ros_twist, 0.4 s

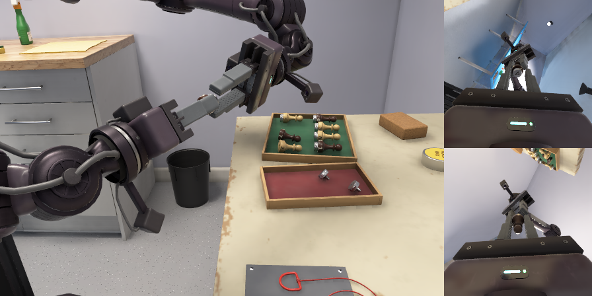R 445 285 193, -10 99 9, -86 -4 -50, 26. L 443 318 198, 13 -98 -13, 39 -7 92, 31. Camera 803 -10 350, -67 61 -43, 69 72 -5

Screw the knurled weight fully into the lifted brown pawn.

right_twist: {linear: {x: 0.002, y: 0.000, z: 0.001}, angular: {x: 0.28, y: -2.18, z: -0.30}}
right_gripper: {position: 0.000}
left_twist: {linear: {x: -0.001, y: 0.001, z: 0.000}, angular: {x: -0.30, y: 2.16, z: 0.30}}
left_gripper: {position: 0.031}
